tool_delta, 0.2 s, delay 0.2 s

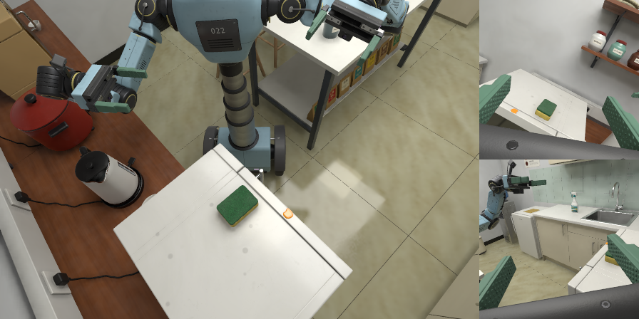R -308 459 435, 99 7 -13, -12 -14 -98, 110. L 160 401 459, -55 -1 -83, -82 -18 54, 110. Camera 969, -10 89 45, 99 11 0

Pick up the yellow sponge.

R500500500 L422473552461499494500
